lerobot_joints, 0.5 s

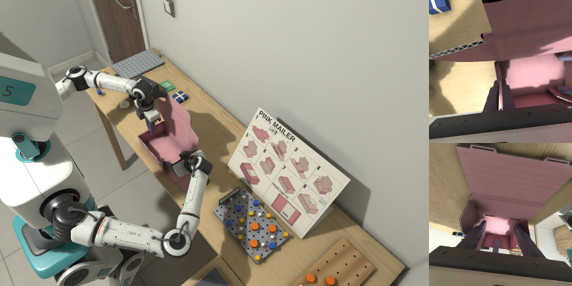R joints 70 51 -77 93 -60 58 -62, 493 -97 26, 1 77 -64, -100 2 0, 80. L joints 89 21 -83 85 -92 97 -118, 497 81 40, 0 2 -100, -2 -100 -2, 9. Torso joints 299. Base. Camera 123 -796 1125, 40 47 -79, 76 -65 0
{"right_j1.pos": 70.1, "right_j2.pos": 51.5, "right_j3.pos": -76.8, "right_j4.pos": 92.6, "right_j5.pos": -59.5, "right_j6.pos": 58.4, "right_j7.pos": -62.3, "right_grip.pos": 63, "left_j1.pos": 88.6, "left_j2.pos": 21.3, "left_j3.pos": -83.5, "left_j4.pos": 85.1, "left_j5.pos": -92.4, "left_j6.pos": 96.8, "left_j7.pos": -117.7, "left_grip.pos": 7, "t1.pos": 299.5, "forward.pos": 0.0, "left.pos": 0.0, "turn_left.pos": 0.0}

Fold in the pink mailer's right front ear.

{"right_j1.pos": 69.9, "right_j2.pos": 51.8, "right_j3.pos": -76.7, "right_j4.pos": 92.6, "right_j5.pos": -59.4, "right_j6.pos": 58.5, "right_j7.pos": -62.6, "right_grip.pos": 37, "left_j1.pos": 88.8, "left_j2.pos": 20.7, "left_j3.pos": -83.9, "left_j4.pos": 84.6, "left_j5.pos": -92.6, "left_j6.pos": 97.3, "left_j7.pos": -117.5, "left_grip.pos": 4, "t1.pos": 299.4, "forward.pos": 0.0, "left.pos": 0.0, "turn_left.pos": 0.0}
